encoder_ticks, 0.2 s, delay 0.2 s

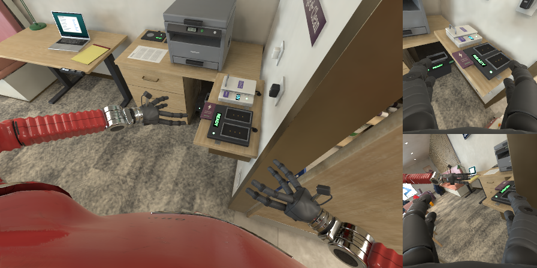R joints -9 67 -50 126 34 21 111, 295 -121 216, 52 85 -7, 76 -50 -41, 126, tips 18 -74 147, 18 74 147, -18 74 147, -18 -74 147. L joints 22 68 -57 108 33 -1 122, 506 257 179, 71 -58 -40, -59 -80 11, 126, tips 18 74 147, 18 -74 147, -18 -74 147, -18 74 147. Torso joints 686. Camera 80 19 699, 54 15 -83, 27 -96 0
1943,2813,1480,3482,2436,2287,3313,126,18,-74,147,18,74,147,-18,74,147,-18,-74,147,2295,2822,1399,3277,2422,2042,3436,126,18,74,147,18,-74,147,-18,-74,147,-18,74,147,686

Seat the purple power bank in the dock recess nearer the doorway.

1943,2813,1479,3482,2436,2288,3313,126,18,-74,147,18,74,147,-18,74,147,-18,-74,147,2633,2783,1042,3228,2492,2040,3460,126,18,74,147,18,-74,147,-18,-74,147,-18,74,147,686
